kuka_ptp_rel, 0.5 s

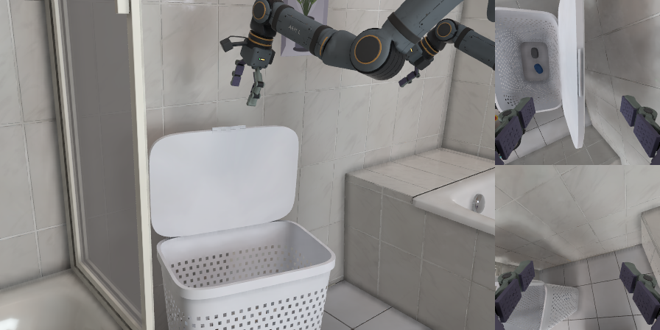R joints -1 9 114 18 -66 -157, 569 -205 1011, 71 19 -68, -15 -90 -40, 106. L joints 29 18 80 13 -90 73, 625 357 995, 33 9 -94, 92 -24 30, 106. Torso joints 842. Camera -388 1145 1210, 74 -60 -30, -62 -78 2

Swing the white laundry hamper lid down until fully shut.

R: PTP_REL {A1 0.35, A2 0.20, A3 0.81, A4 0.04, A5 -1.08, A6 0.43}
L: PTP_REL {A1 0.30, A2 0.16, A3 0.77, A4 0.14, A5 -1.04, A6 0.12}
SET_torso({t1 -20.2})
